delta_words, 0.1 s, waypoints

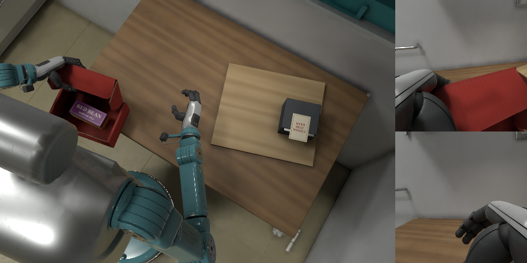R -63 1230 456, -46 60 65, 61 -32 72, 45, tips 15 17 124, 21 77 125, 4 77 125. L -386 1150 496, 62 75 -24, -43 8 -90, 44, tips 14 -18 124, 21 -79 125, 4 -75 124. Base. Camera 1328, 0 96 27, 100 0 0

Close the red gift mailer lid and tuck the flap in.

R left 1 up 1 tipaway 0 close 4t500504500i500498500m500497500 L right 1 down 1 tipnear 1 tipright 1 close 15t502488498i500502500m500499500 B500500500
